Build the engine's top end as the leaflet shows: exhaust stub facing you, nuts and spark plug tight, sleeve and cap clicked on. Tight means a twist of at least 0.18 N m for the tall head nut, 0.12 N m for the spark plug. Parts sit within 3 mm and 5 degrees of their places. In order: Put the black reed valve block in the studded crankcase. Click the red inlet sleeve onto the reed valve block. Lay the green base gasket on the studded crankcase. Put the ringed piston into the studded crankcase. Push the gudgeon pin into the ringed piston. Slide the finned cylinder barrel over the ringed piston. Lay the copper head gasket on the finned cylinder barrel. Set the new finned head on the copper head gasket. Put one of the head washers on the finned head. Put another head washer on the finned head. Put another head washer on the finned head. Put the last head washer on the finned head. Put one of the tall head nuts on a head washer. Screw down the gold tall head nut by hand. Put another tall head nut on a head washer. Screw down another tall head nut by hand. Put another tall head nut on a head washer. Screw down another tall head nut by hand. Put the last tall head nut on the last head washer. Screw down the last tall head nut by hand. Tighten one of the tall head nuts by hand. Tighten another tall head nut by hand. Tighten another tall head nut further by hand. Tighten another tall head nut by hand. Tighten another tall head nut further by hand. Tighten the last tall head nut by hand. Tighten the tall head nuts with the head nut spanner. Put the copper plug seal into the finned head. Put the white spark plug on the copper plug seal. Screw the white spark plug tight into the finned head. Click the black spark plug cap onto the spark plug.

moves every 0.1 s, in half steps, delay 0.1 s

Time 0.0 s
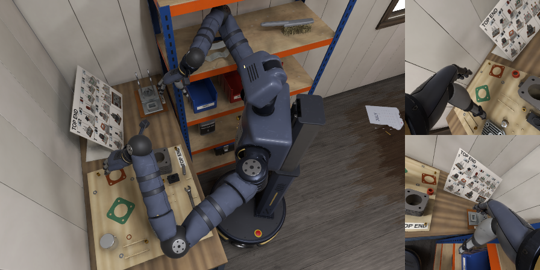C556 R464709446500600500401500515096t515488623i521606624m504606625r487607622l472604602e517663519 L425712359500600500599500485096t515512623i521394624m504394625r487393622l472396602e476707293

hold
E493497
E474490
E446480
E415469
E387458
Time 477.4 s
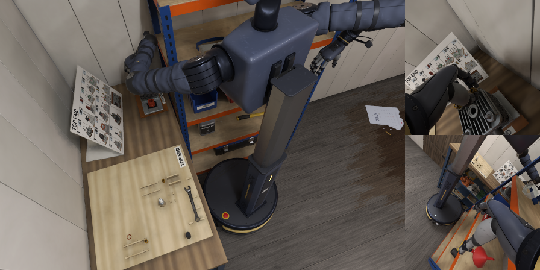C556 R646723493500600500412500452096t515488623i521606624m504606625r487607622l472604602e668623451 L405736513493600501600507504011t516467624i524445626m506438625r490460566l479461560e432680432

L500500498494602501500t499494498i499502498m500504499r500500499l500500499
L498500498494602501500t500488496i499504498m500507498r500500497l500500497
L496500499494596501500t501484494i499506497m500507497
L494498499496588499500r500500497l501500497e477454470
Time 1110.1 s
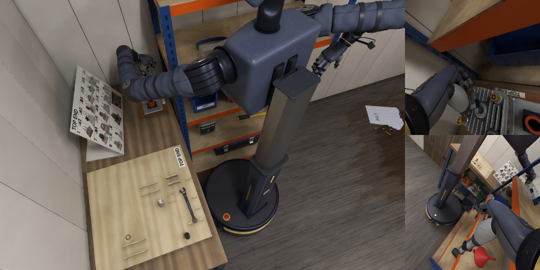C556 R647723491500600500412500453096t515488623i521606624m504606625r487607622l472604602e669623449 L422742517500600500447500415011t518472607i518435608m507457571r490460563l479460557e431680425

Lt500500499r500500502
hold
Lm499499501
Ll501501501
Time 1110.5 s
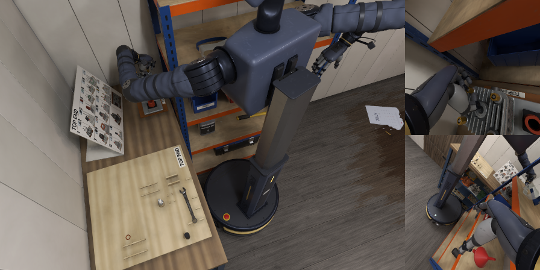C556 R647723491500600500412500453096t515488623i521606624m504606625r487607622l472604602e669623449 L422741517500600500447500415014t518474607i517432608m507457574r490460566l478460559e431680425

hold
hold
L492500500500498500500
L486498501500492502500m501500500
L490498502500464502500
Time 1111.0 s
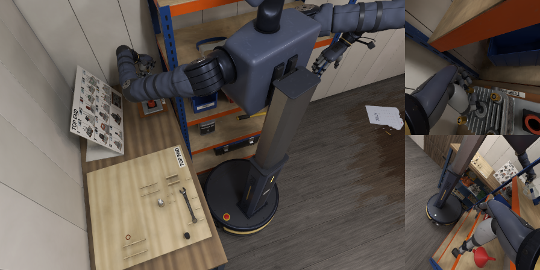C556 R647723491500600500412500452096t515488623i521606624m504606625r487607622l472604602e669623449 L421741517500600500447500415014t518474606i517432608m506456574r490460566l479461560e431680425

L496500501500434500500
L500500498502440500500
L501498498502470500500
hold
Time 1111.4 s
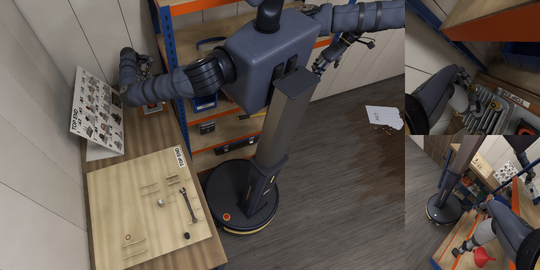C556 R647723491500600500412500452096t515488623i521606624m504606625r487607622l472604602e669623449 L420741517500600500480500402014t518474606i517432608m507456574r490460566l479461560e429681418

hold
hold
hold
L500498500
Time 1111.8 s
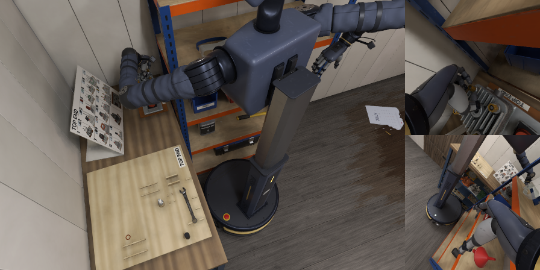C556 R647723491500600500412500452096t515488623i521606624m504606625r487607622l472604602e669623449 L420741517500600500484500401014t518474606i517432608m507456574r490460566l479461560e429681417

hold
hold
hold
hold
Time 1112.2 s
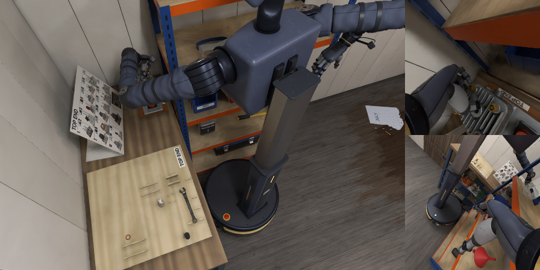C556 R647723491500600500412500452096t515488623i521606624m504606625r487607622l472604602e669623449 L420741517500600500484500401014t518474606i517432608m507456574r490460566l479461560e429681417

hold
hold
Lt500495500i500505500
hold
Li501505500
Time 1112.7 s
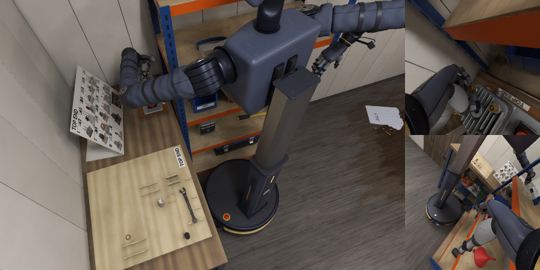C556 R647723491500600500412500452096t515488623i521606624m504606625r487607622l472604602e669623449 L420741517500600500484500401013t518473607i517434608m507456574r490460566l479461560e429681417

Lt500498500i501505500
Li501505500
Lt500498500i500505500
Lt500497500i499500500
